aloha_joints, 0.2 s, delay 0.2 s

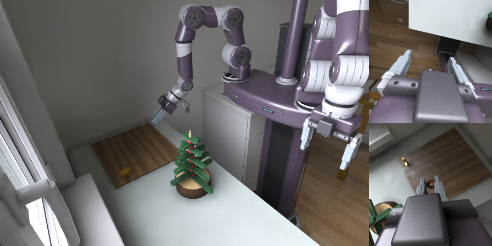R joints 21 14 57 108 1 -44 -1, 431 -335 976, 66 -27 -70, -37 -93 1, 23. L joints 35 -10 33 116 0 41 -35, 282 346 1116, 0 0 -100, 0 -100 0, 94. Torso joints 807. Base. Camera 842 544 1529, -47 -71 -52, -81 58 -6
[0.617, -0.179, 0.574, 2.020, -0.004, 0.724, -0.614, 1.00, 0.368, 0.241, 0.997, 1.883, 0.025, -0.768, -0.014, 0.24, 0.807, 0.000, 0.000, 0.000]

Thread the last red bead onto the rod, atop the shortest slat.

[0.619, -0.179, 0.573, 2.020, -0.002, 0.724, -0.617, 1.00, 0.149, 0.073, 0.910, 2.014, -0.015, -0.648, 0.004, 0.15, 0.807, 0.000, 0.000, 0.000]
